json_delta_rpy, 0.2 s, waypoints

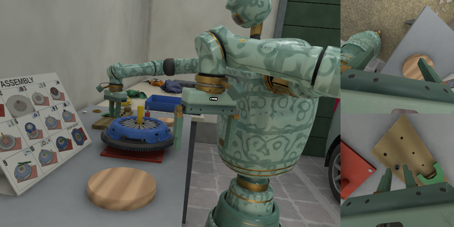R 549 -391 56, 0 1 -100, 68 -74 0, 29. L 376 364 190, 0 1 -100, 100 3 1, 110. Base. Camera 589 902 386, -23 -95 -23, -97 22 9

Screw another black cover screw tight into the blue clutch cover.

{"right": {"position": {"x": -0.6, "y": 0.4, "z": -16.4}, "rotation": {"roll": -0.1, "pitch": 0.0, "yaw": -0.6}}, "left": {"rotation": {"roll": -0.2, "pitch": -0.3, "yaw": -0.3}}, "base": {"forward": -0.5, "left": 0.0, "turn_left": 0.0}}
